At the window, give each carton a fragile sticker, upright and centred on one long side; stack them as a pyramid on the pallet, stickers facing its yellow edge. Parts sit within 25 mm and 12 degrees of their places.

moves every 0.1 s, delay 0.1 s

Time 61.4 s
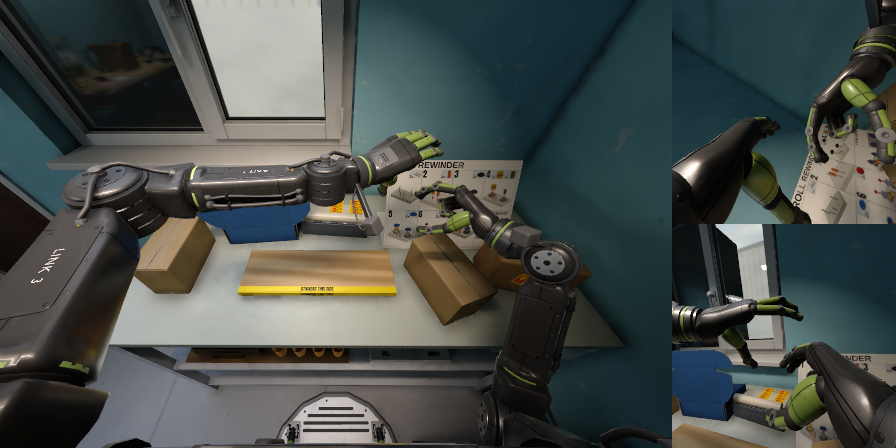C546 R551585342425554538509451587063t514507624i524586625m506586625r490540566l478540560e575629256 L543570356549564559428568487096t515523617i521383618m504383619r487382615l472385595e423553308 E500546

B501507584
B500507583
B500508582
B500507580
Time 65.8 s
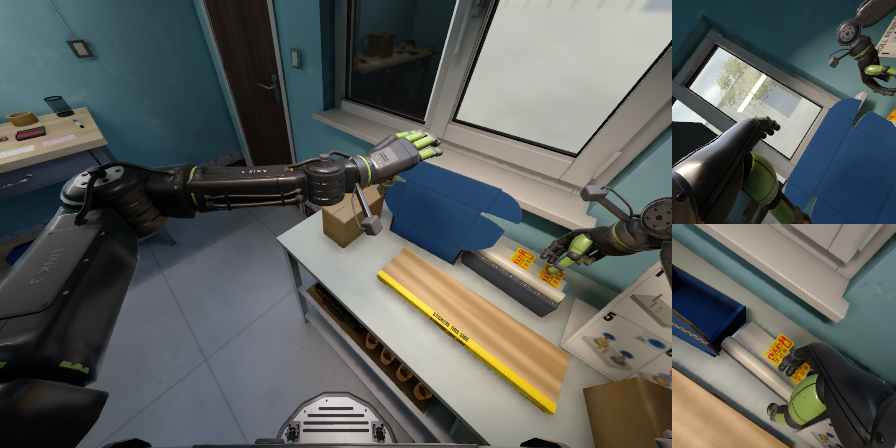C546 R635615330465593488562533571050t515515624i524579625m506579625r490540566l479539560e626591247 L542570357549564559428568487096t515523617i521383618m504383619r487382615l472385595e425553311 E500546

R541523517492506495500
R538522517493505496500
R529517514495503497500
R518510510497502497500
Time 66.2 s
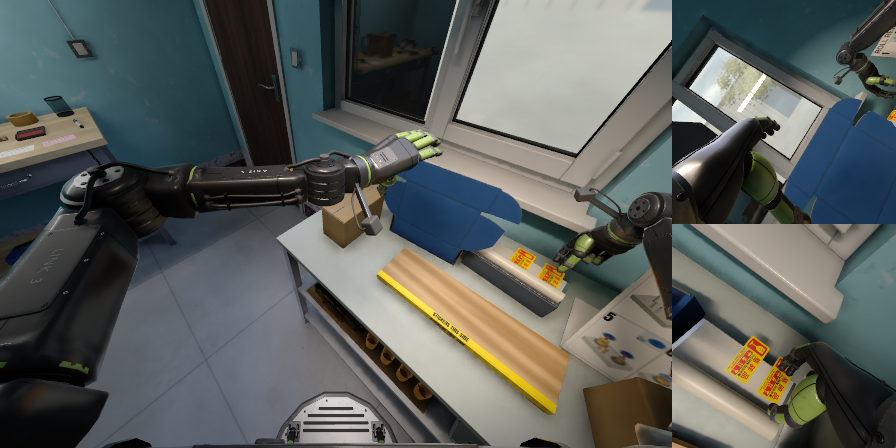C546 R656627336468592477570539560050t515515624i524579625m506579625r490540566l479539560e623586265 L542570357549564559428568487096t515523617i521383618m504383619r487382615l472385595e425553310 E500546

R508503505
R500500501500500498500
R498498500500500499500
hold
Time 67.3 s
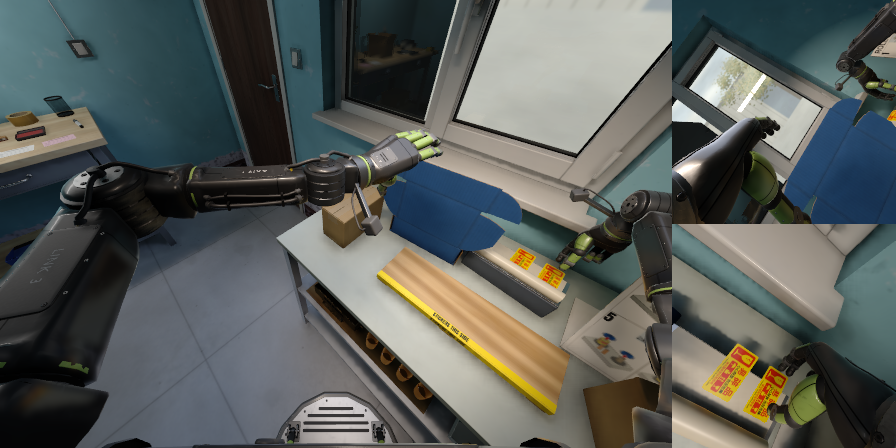C546 R659629338470592475572539558050t515515624i524579625m506579625r490540566l479539560e622585268 L542570356549564559428568487096t515523617i521383618m504383619r487382615l472385595e425553310 E500546

R500505501
R501513502
R502518502
R501519501
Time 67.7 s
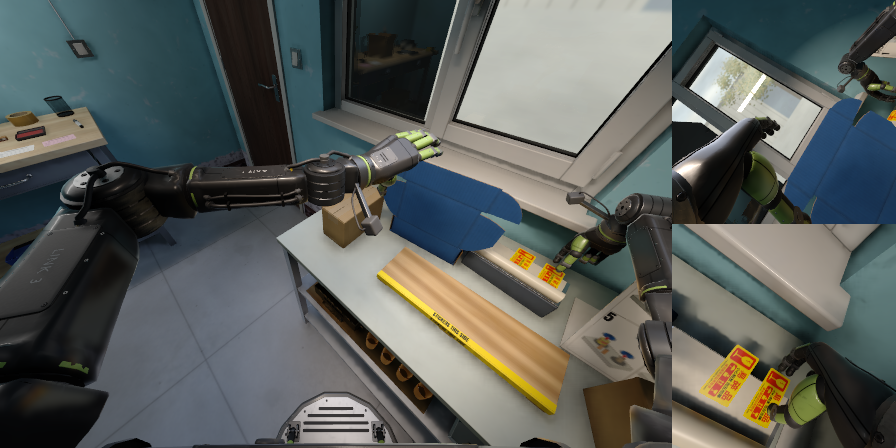C546 R660633339469592475572539558050t515515624i524579625m506579625r490540566l479539560e621585270 L542570356549564559428568487096t515523617i521383618m504383619r487382615l472385595e425553310 E500546

R497515498
R493510494
R491504492
R491500492
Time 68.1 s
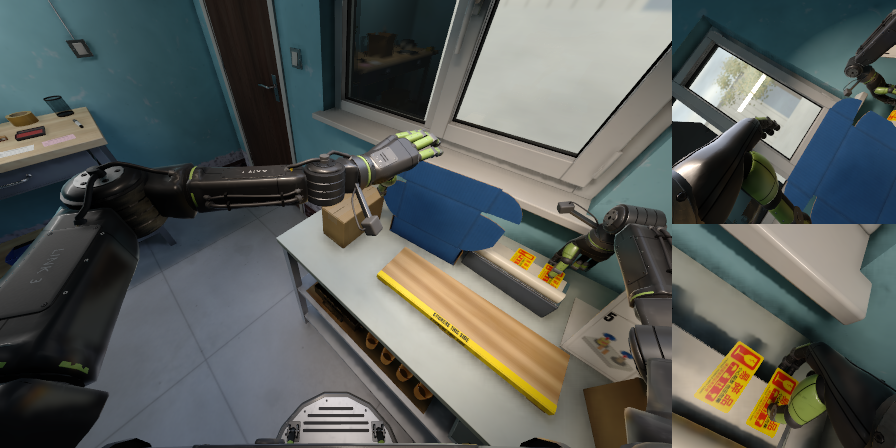C546 R658640338470592475572539558050t515515624i524579625m506579625r490540566l479539560e620589268 L542570356549564559428568487096t515523617i521383618m504383619r487382615l472385595e425553310 E500546

hold
hold
R499498499
hold
Rt500505500i500495500m500495500
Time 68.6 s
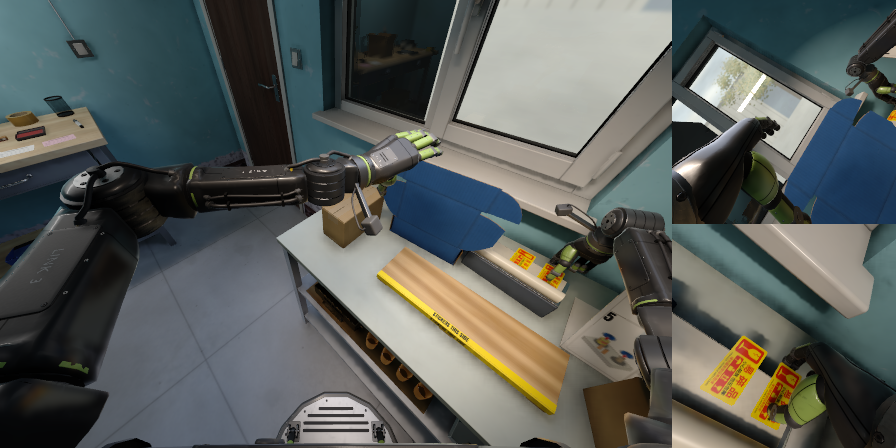C546 R657640337470592475572539558050t515515624i524579625m506579625r490540566l479539560e621589266 L542570356549564559428568487096t515523617i521383618m504383619r487382615l472385595e425553310 E500546

R499497498
R499496499501500499500t500505500i500495500m500495500
R500495500t500504500i500495500m500495500
R500495500502500498500t500504500i500495500m500495500
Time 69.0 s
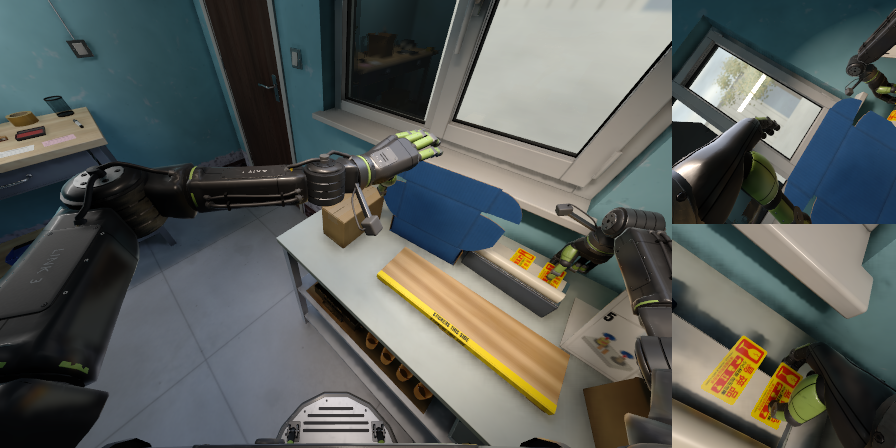C546 R657639337470592476572538558040t515519624i524574625m506574625r490540566l479539560e621589266 L542570356549564559428568487096t515523617i521383618m504383619r487382615l472385595e425553310 E500546

R500495499502500498500t500504500i500495500m500495500
R500495499502500498500t500504500i500495500m500495500
R501494500502500498500t500505500i500495500m500495500
R501495501502500497500t500505500i500495500m500495500
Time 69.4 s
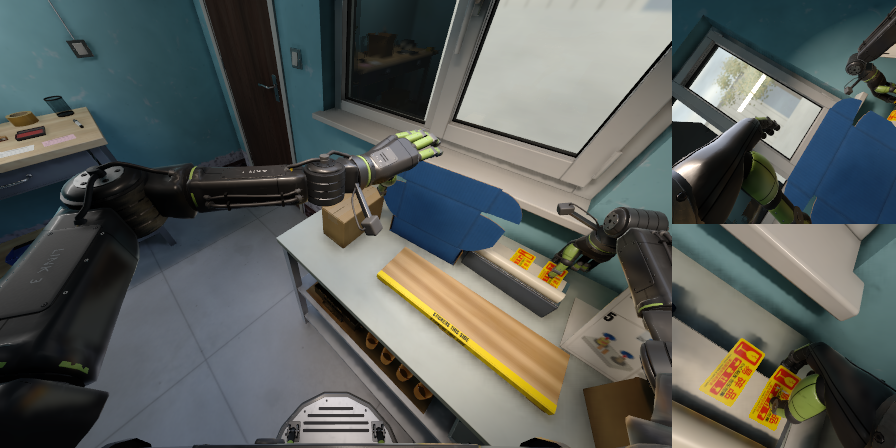C546 R658638338473594478573535559029t515524625i524568625m506568625r490540566l479539560e622589264 L542570356549564559428568487096t515523617i521383618m504383619r487382615l472385595e425553310 E500546

R501495501502500497500t500505500i500495500m500495500
R501495500502500497500t500505500i500495500m500495500
R501494500502500497500t500505500i500495500m500495500
R501495500502500498500t500505500i500494500m500495500
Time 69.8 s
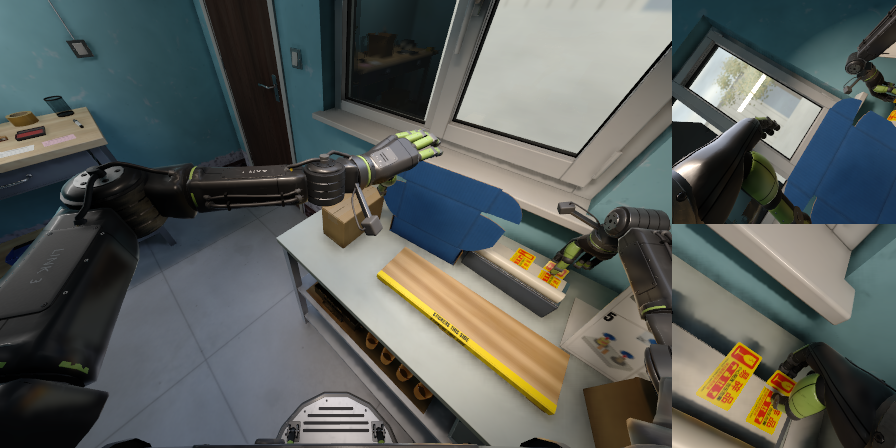C546 R659636339476595481574530560017t515530625i524562626m506562625r490540566l479539560e622590263 L542570356549564559428568487096t515523617i521383618m504383619r487382615l472385595e425553310 E500546

R501496500502500498500t500505500i500494500m500495500
R501496500502500497500t500505500i500494500m500495500
R500496500502500498500t500505500i500494500m500495500
Rt500505500m500495500
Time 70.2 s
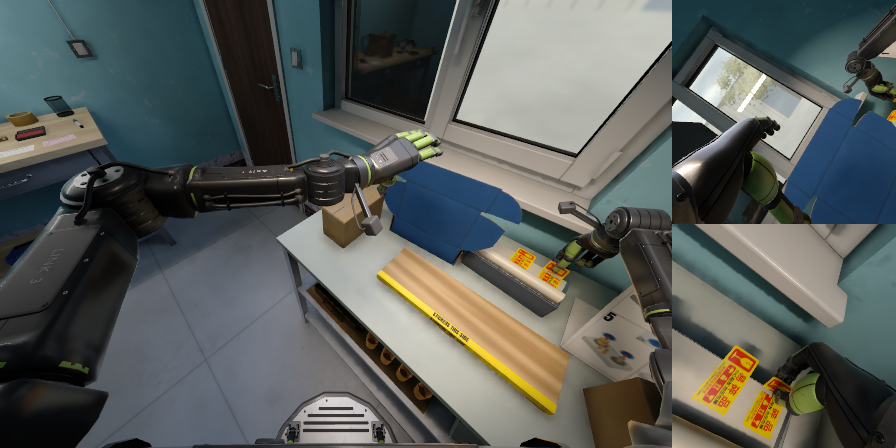C546 R660635340480597483575526561004t515536625i524555626m506555625r490540566l479539560e623590261 L542570356549564559428568487096t515523617i521383618m504383619r487382615l472385595e425553310 E500546

R499498499501500499500t500506500
Rt500503499i499497499m500499499l500500499
Rt500504498i499496499m500498498r500500498l500500498
Rt500506498m500496498r500500497l500500497
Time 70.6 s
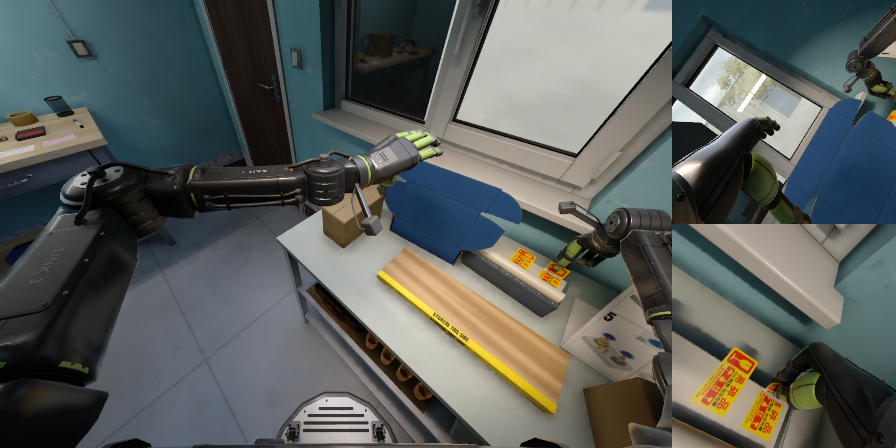C546 R660635340481597485575524561000t515539625i524551626m506552626r490540566l479539560e623590261 L542570356549564559428568487096t515523617i521383618m504383619r487382615l472385595e425553310 E500546

Ri499496499
Rr500501498l500500498
R497496497
R493491494
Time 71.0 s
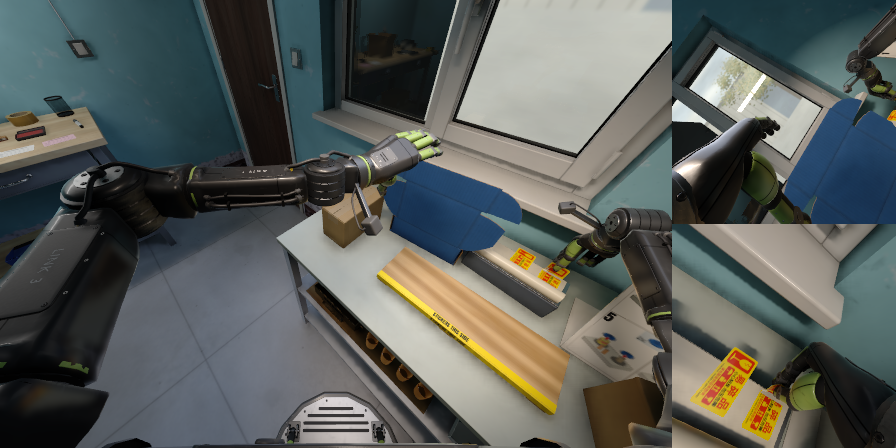C546 R660635340481597485575524561000t515539625i524549625m507551625r490540563l478539557e623590261 L542570356549564559428568487096t515523617i521383618m504383619r487382615l472385595e425553310 E500546

R490487491i500498499r499500499l500501499
R488486489
R487480489
R488470490
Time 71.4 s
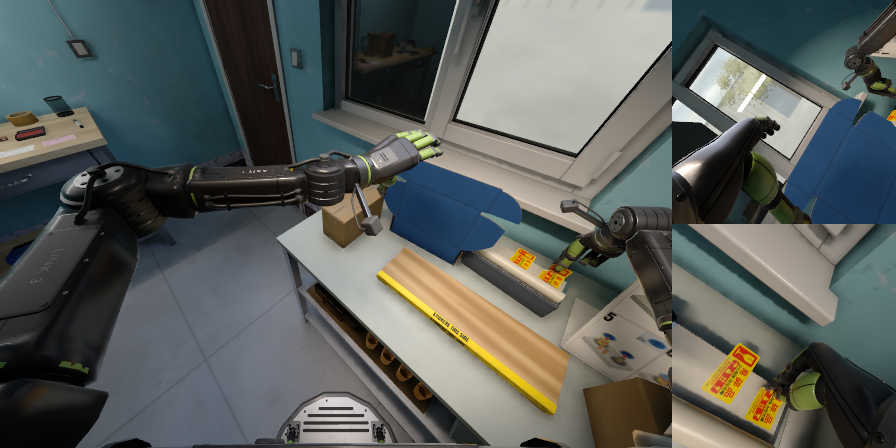C546 R656630336482597485575524561000t515539625i524548625m507551625r490541561l478540556e625589255 L542570356549564559428568487096t515523617i521383618m504383619r487382615l472385595e425553310 E500546

R490461493499499498500
R490456496497496494500
R490458498496493490500
R490464500496491486500
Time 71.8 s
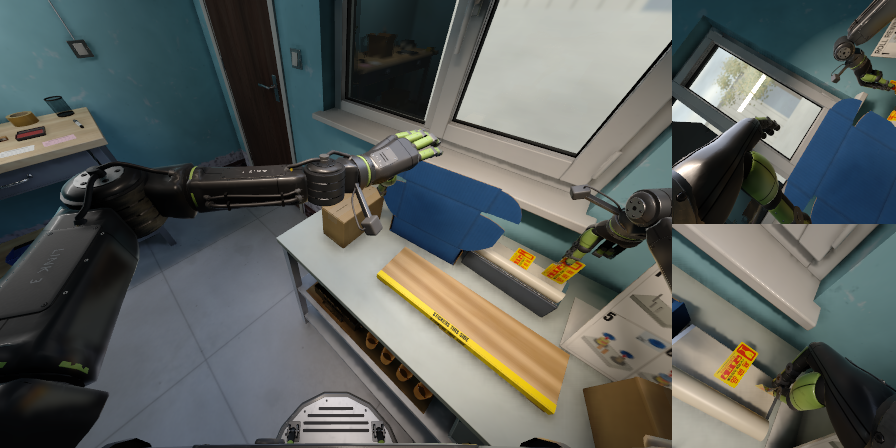C546 R652613334489598482574520564000t515539625i524547625m507551625r490541561l478540555e628583255 L542570357549564559428568487096t515523617i521383618m504383619r487382615l472385595e425553311 E500546

R490471501496490485500
R491473502495490485500t502507497i500501500r500500499
R491474502495490485500
R491474502495490484500
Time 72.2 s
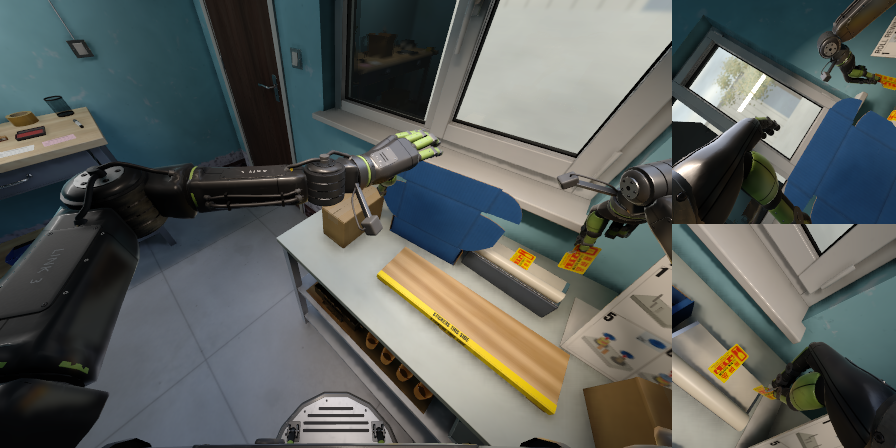C546 R650603335510597476569510572000t515539625i524547625m507551625r490541561l478540555e629579257 L542570357549564559428568487096t515523617i521383618m504383619r487382615l472385595e425553311 E500546

R491475501495490484500
R490475501496490485500
R490475501496490485500
R491476501495490484500
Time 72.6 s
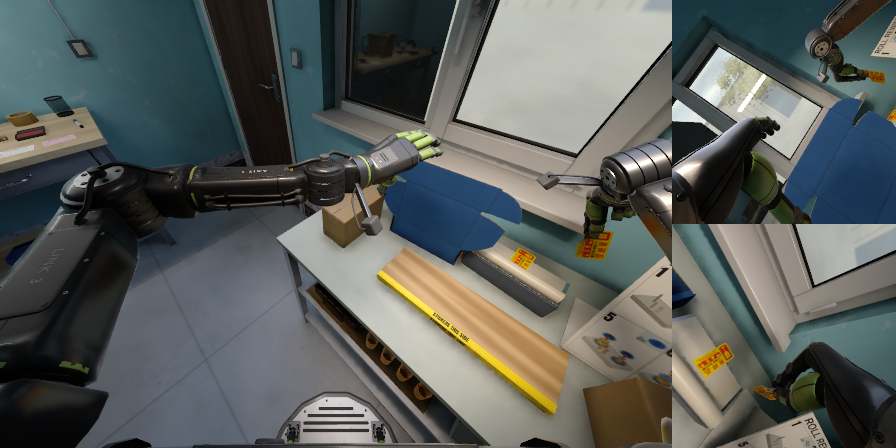C546 R647591336539588473558499582000t515538624i524547625m507550625r490541561l478540555e629576260 L542570356549564559428568487096t515523617i521383618m504383619r487382615l472385595e425553310 E500546

R491476501495490484500
R491476501496490485500
R491476501496490485500
R492476501495490484500
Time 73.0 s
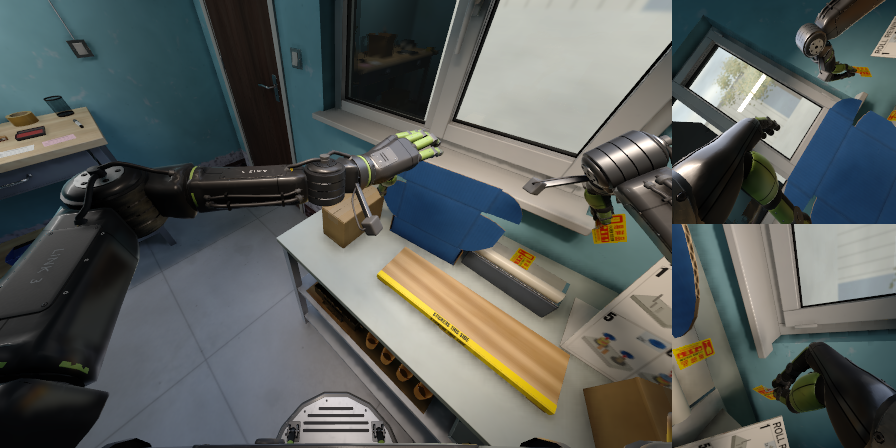C546 R644581337559576474546494589000t515538624i524547625m507550625r490541561l478540555e629574262 L542570356549564559428568487096t515523617i521383618m504383619r487382615l472385595e425553310 E500546

R492476500495490484500
R491476500496491484500
R491476500496490485500
R492476500495490485500
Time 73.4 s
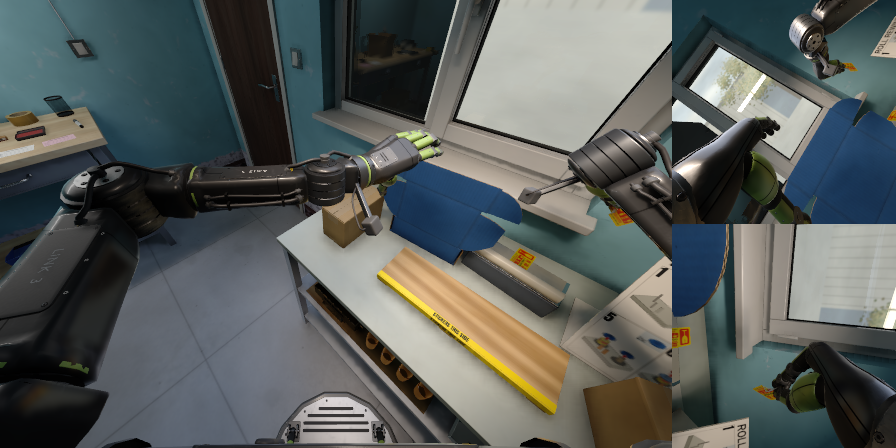C546 R642570338581556480529491595000t515538624i524547625m507550625r490541561l478540555e629571263 L542570356549564559428568487096t515523617i521383618m504383619r487382615l472385595e425553310 E500546

R493477500495490485500
R492478500496491485500
R493481500497492487500
R495485500498494490500
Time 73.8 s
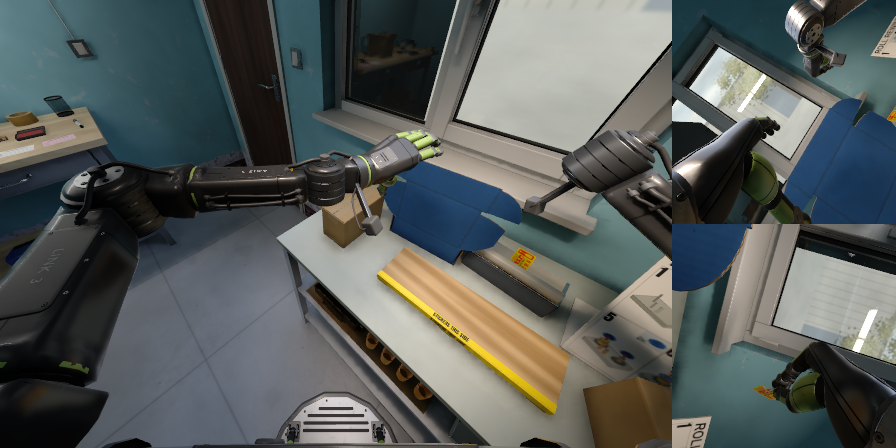C546 R639560338593535489514494599000t515538624i524547625m507550625r490541561l478540555e630569262 L542570356549564559428568487096t515523617i521383618m504383619r487382615l472385595e425553311 E500546

R497490499498496494500
hold
hold
hold
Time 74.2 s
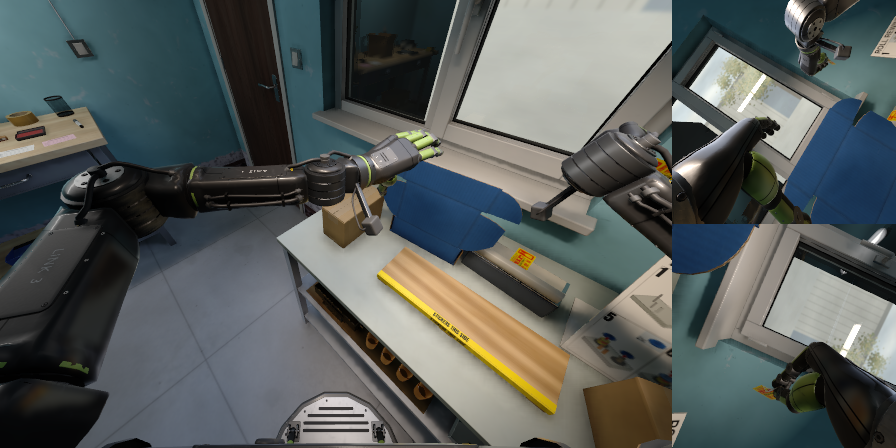C546 R639556339596528493508495600000t515538624i524547625m507550625r490541561l478540555e631568261 L542570356549564559428568487096t515523617i521383618m504383619r487382615l472385595e425553311 E500546

hold
hold
R499499498
hold
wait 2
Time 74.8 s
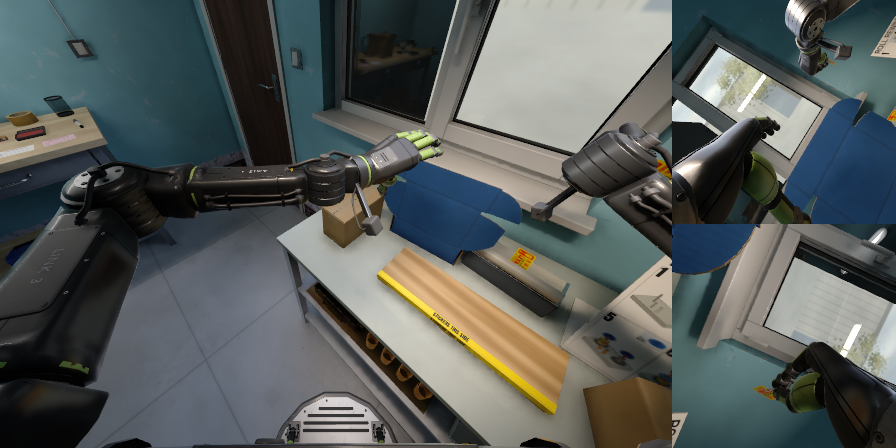C546 R639557339596528493508495600000t515538624i524547625m507550625r490541561l478540555e631568261 L542570356549564559428568487096t515523617i521383618m504383619r487382615l472385595e425553311 E500546

B500501500
B502504499
B504508497
B507513495
B509518494
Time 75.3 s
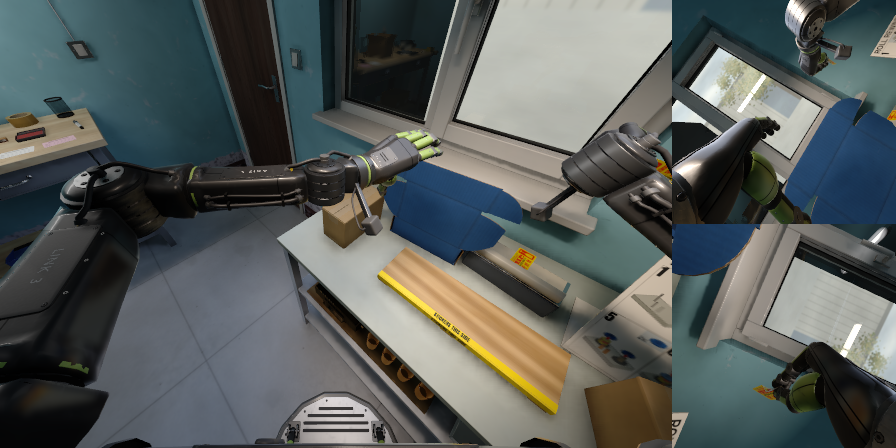C546 R638557339596529493508495600000t515538624i524547625m507550625r490541561l478540555e629568262 L542570357549564559428568487096t515523617i521383618m504383619r487382615l472385595e424553311 E500546

B511523492
B512527491
B515530489
B517534488
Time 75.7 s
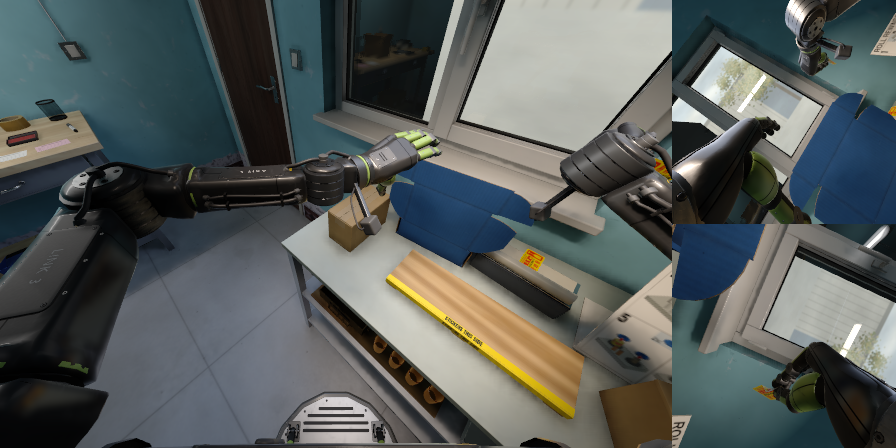C546 R638557339596528493508495600000t515538624i524548625m507550625r490541561l478540555e630568261 L542570357549564559428568487096t515523617i521383618m504383619r487382615l472385595e424553310 E500546

B519538487
B520542485
B522545484
B524548483
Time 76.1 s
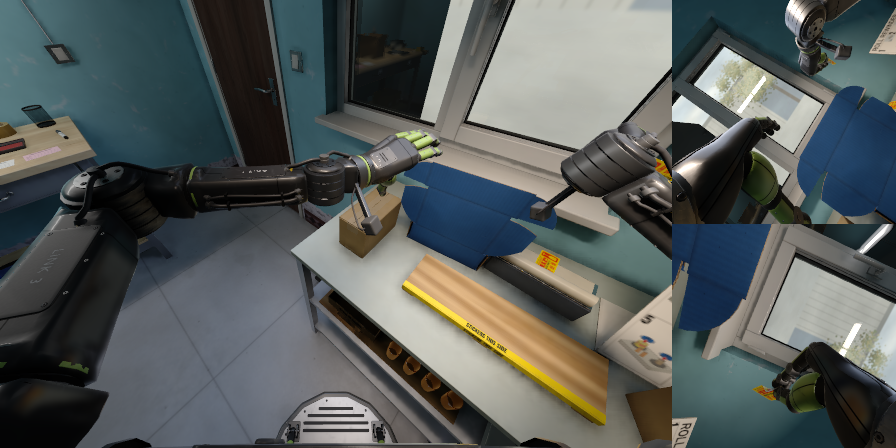C546 R638557339596528493508495600000t515538624i524548625m507550625r490541561l478540555e628568262 L542570357549564559428568487096t515523617i521383618m504383619r487382615l472385595e423553312 E500546

B526552482
B527554481
B528557480
B529559479
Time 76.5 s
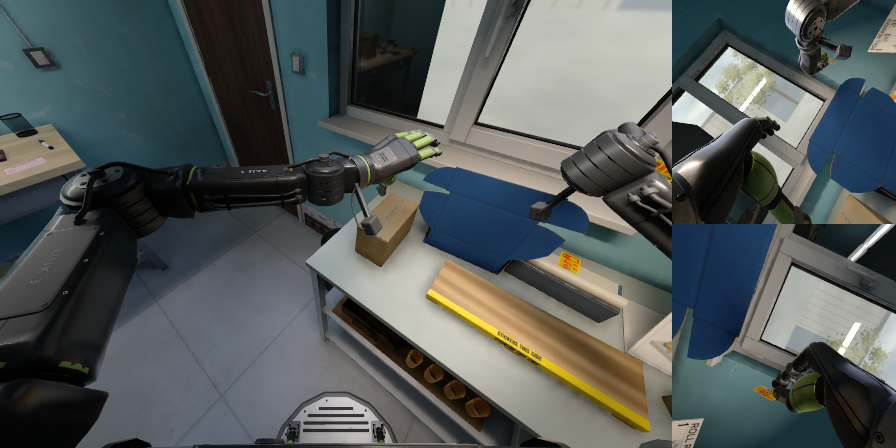C546 R638557339596528493508495600000t515538624i524548625m507550625r490541561l478540555e628568262 L542570357549564559428568487096t515523617i521383618m504383619r487382615l472385595e423553313 E500546

B531561478
B532563477
B532565477
B532565477
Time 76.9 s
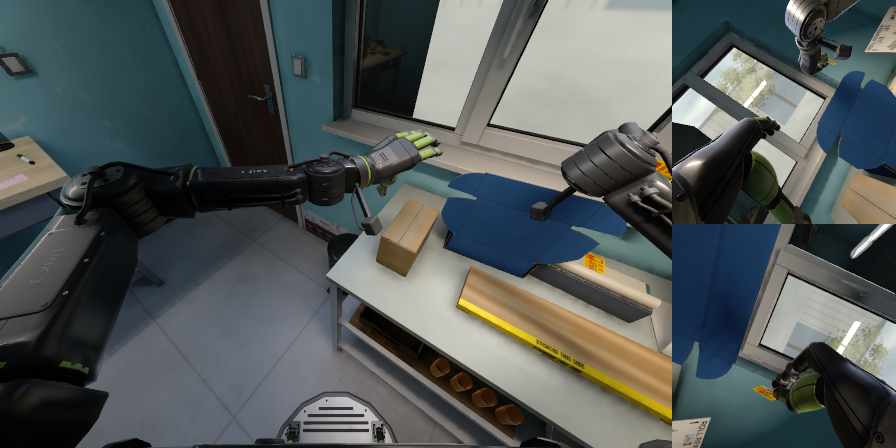C546 R638557339596528493508495600000t515538624i524548625m507550625r490541561l478540555e630568262 L542570357549564559428568487096t515523617i521383618m504383619r487382615l472385595e425553311 E500546

B534566477
B534567476
B534568476
B534568476
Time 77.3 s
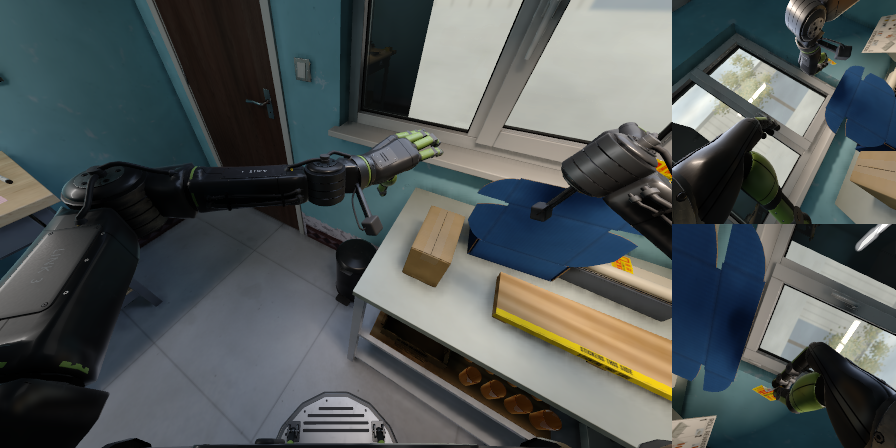C546 R639557339596528493508495600000t515538624i524548625m507550625r490541561l478540555e627568262 L542570357549564559428568487096t515523617i521383618m504383619r487382615l472385595e423553313 E500546

B534568476
B533567476
B533566477
B532564477
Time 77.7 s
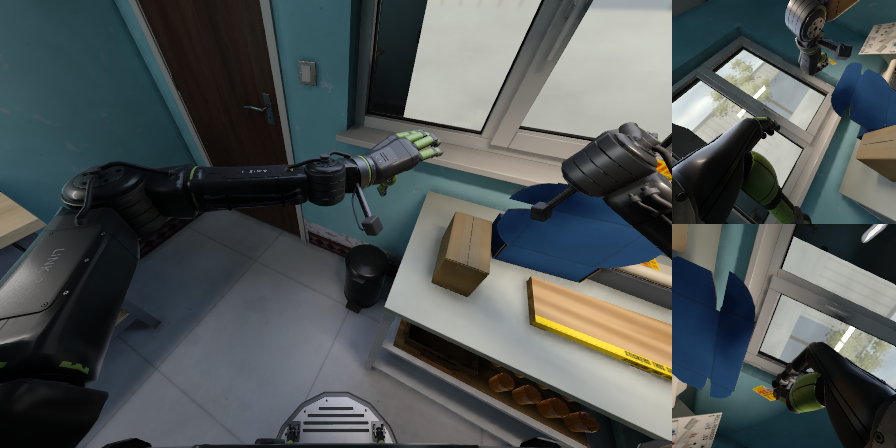C546 R639557339596528493508495600000t515539624i524548625m507550625r490541561l478540555e631568261 L542570357549564559428568487096t515523617i521383618m504383619r487382615l472385595e426553311 E500546

B532562478
B531561478
B530559479
B528558480
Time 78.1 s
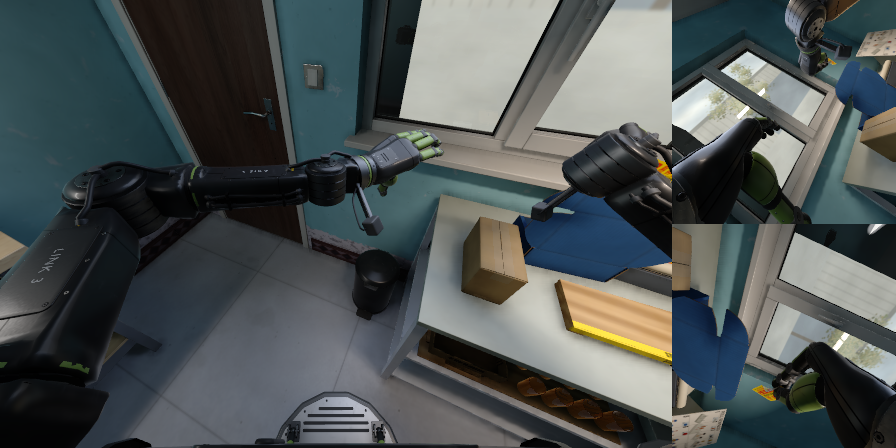C546 R639557339596528493508495600000t515539624i524548625m507550625r490541561l478540555e631568261 L543570357549564559428568487096t515523617i521383618m504383619r487382615l472385595e426553311 E500546

B527555481
B526552482
B525550482
B523546483
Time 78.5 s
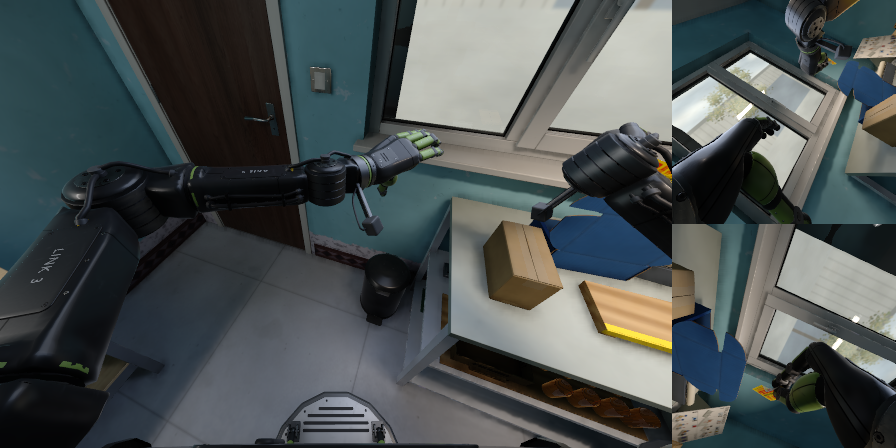C546 R639556339596528493508495600000t515539624i524548625m507550625r490541561l478540555e631568261 L543570356549563559428568487096t515523617i521383618m504383619r487382615l472385595e426553311 E500546

B521542485
B519539487
B516535488
B515531489
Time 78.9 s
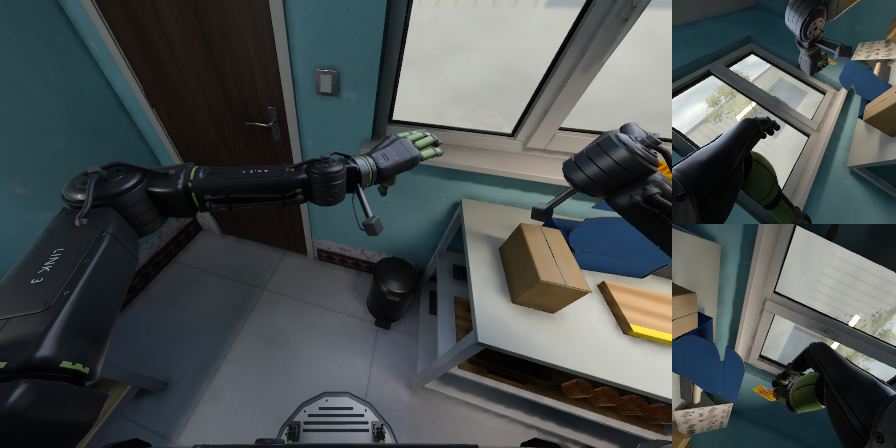C546 R639557338596528493508495600000t515539624i524548625m507550625r490541561l478540555e631568260 L543570356549564559428568487096t515523617i521383618m504383619r487382615l472385595e426553310 E500546

B513527490
B511523492
B509518493
B507514495
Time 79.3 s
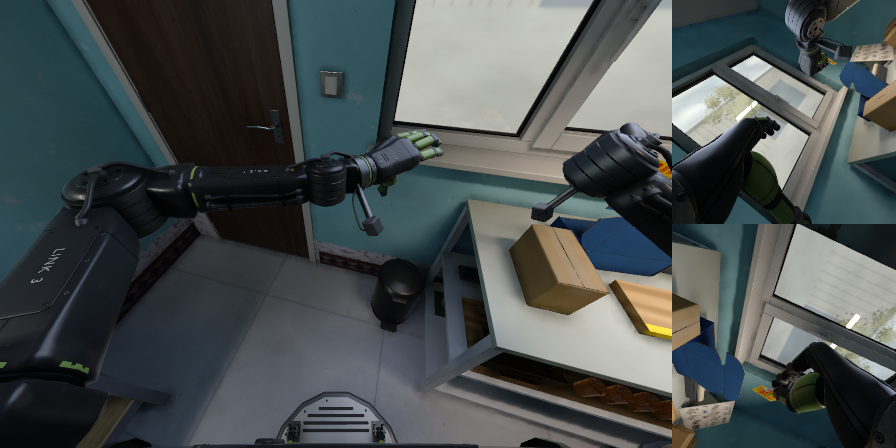C546 R639557338596528493508495600000t515539624i524548625m507550625r490541561l478540555e631568260 L543570356549564559428568487096t515523617i521383618m504383619r487382615l472385595e426553310 E500546

B505509497
B502505499
hold
hold
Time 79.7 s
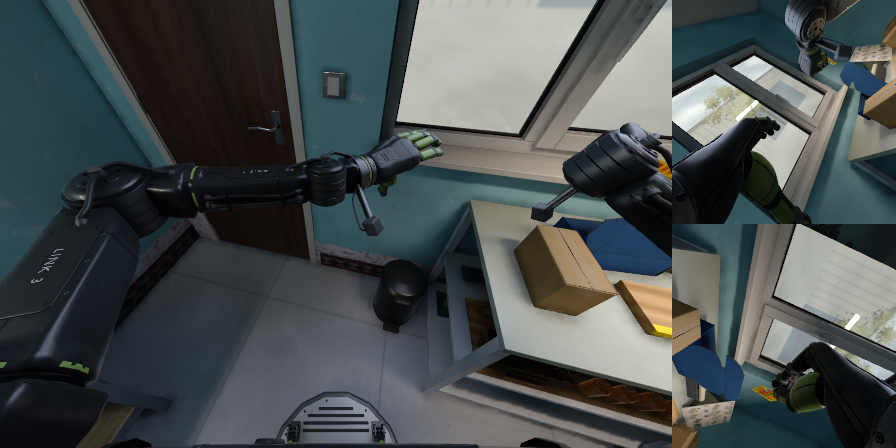C546 R639557338596528493508495600000t515539624i524548625m507550625r490541561l478540555e631568260 L543570356549564559428568487096t515523617i521383618m504383619r487382615l472385595e426553310 E500546

hold
hold
hold
hold
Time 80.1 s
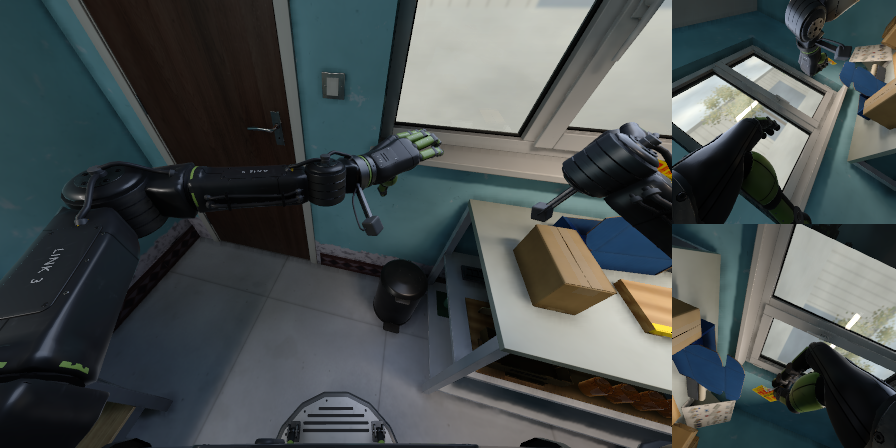C546 R639557339596528493508495600000t515539624i524548625m507550625r490541561l478540555e630568261 L542570356549564559428568487096t515523617i521383618m504383619r487382615l472385595e425553311 E500546

hold
hold
hold
R500501498499502498500
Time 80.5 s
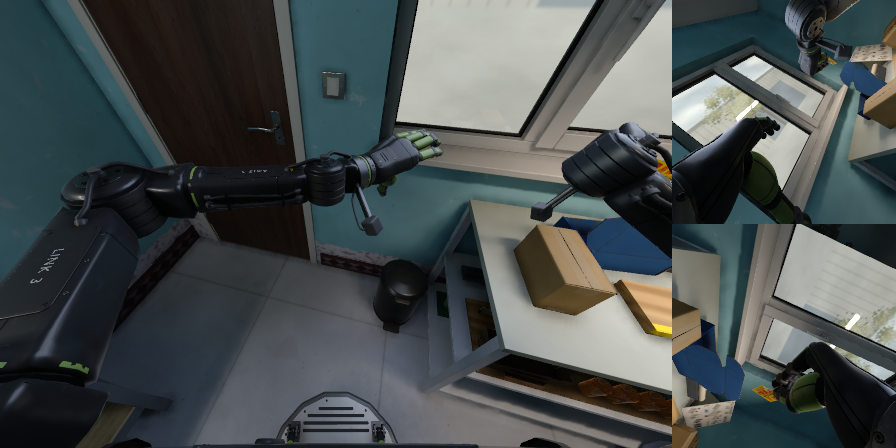C546 R639557339596528493508495600000t515539624i524548625m507550625r490541561l478540555e631568261 L542570356549564559428568487096t515523617i521383618m504383619r487382615l472385595e425553310 E500546

R501506498497504497500
R500516499495508495500
R497527500495512494500
R491538502496514495500
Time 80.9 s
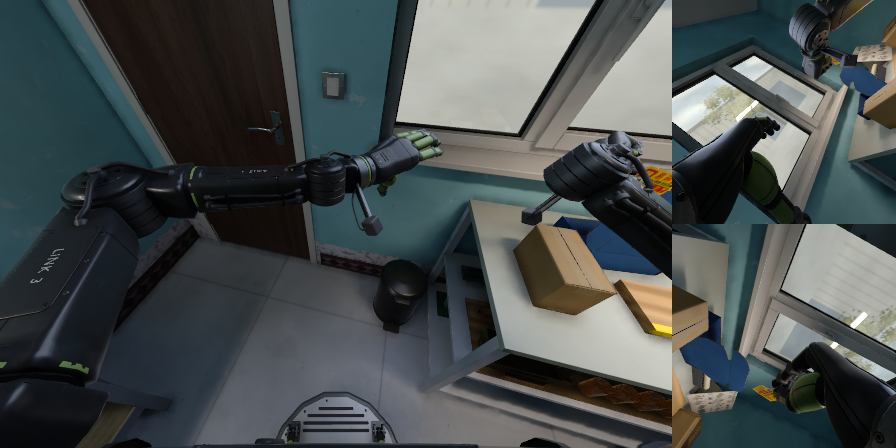C546 R639562338596523483517500599000t515539624i524548625m507550625r490541561l478540555e630570263 L542570357549564559428568487096t515523617i521383618m504383619r487382615l472385595e425553311 E500546

R486543504497514498500
R482545505499512500500
R479544506501511501500e475531521
R478544506502510502500e466543519
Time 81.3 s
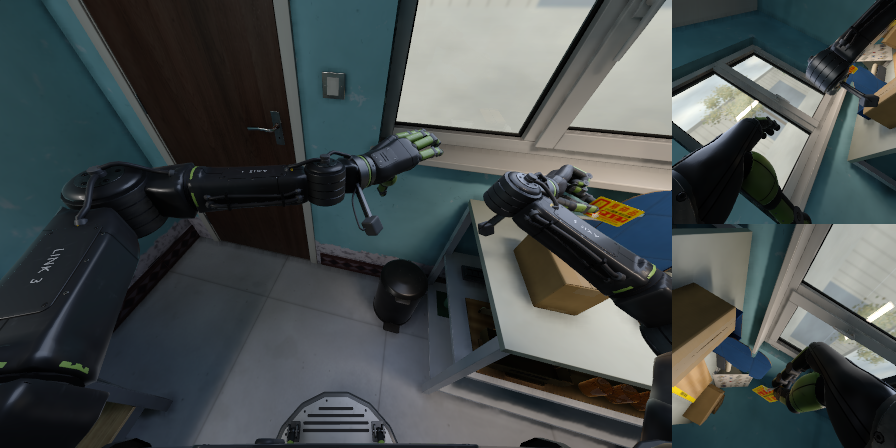C546 R632583340591520463538502593000t515539624i524548625m507550625r490541561l478540555e619584274 L542570356549564559428568487096t515523617i521383618m504383619r487382615l472385595e425553310 E500546

R478544507502509502500e461547515
R480545506501509501500e464538512
R482545506501508500500e465531510
R485546506501508498500e462532506
